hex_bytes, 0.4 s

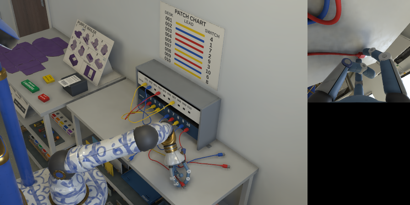R 124 1280 1135, 28 82 -49, 40 -57 -72, 30, tips 0 28 102, 17 10 147, -17 10 147. Base. Camera 1291, 0 59 80, 100 0 0

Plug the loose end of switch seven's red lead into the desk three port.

800800800800800800F6C8008008007497B27708B77B2771800800800
